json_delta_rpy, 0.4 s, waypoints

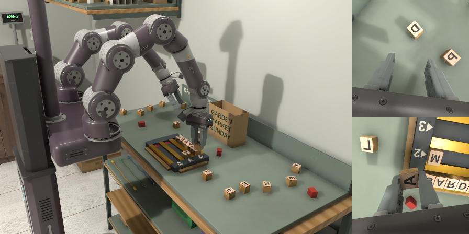R 429 -240 921, 1 -6 -100, -33 94 -6, 29. L 596 170 910, 33 -33 -88, -84 -52 -12, 52. Base. Camera -264 -1144 1526, 50 77 -40, 84 -53 2

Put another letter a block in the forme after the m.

{"right": {"position": {"x": -15.4, "y": 42.9, "z": -1.6}, "rotation": {"roll": -2.2, "pitch": 5.3, "yaw": 38.4}, "grip": 0.20}, "left": {"position": {"x": 62.0, "y": 110.5, "z": -1.8}, "rotation": {"roll": -0.3, "pitch": -3.2, "yaw": 9.2}}, "base": {"forward": 0.0, "left": -0.2, "turn_left": 0.0}}
